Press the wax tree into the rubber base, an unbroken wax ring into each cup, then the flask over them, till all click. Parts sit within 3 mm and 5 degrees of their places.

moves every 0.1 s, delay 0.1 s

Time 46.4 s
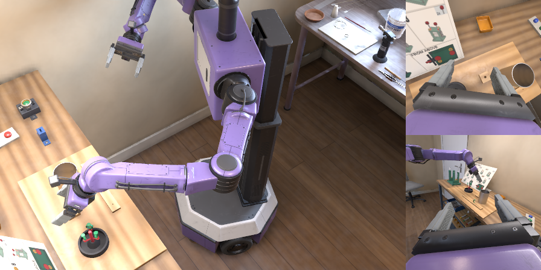C550 R431770546487507401407465510094e461757681 L395789421435576497495500600085e515759430

L481499559500494501500
L490500562500495501500
L499503561500495501500
L504505558501495501500
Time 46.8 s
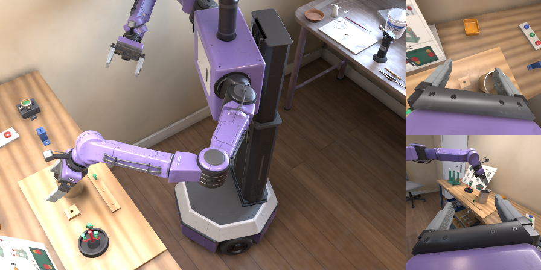C550 R431770547487507401407465510094e461757681 L388789442434575492489500599094e507756433

L506506547
L505508534
L503512519
L501515508
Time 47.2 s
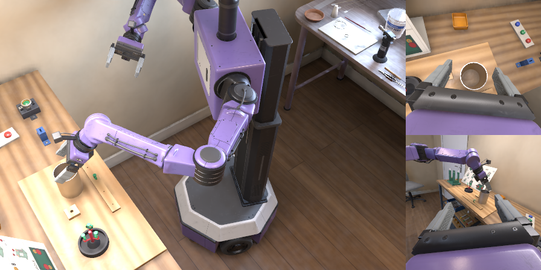C550 R431770547487507401407465510094e461757681 L390791458434575490485500599094e505755434

L500512501
L500506500500500500500
hold
hold
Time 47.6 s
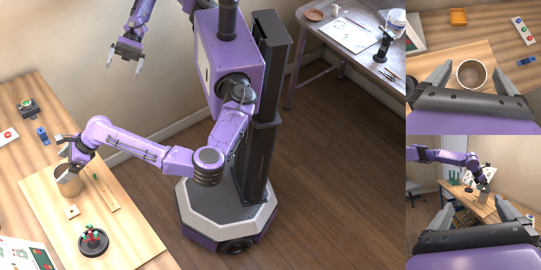C550 R431770546487507401407465510094e461757681 L390795459434575490485500599094e504756434

hold
L500505500e501505499
L500511500e501506499
L501519500e501507499
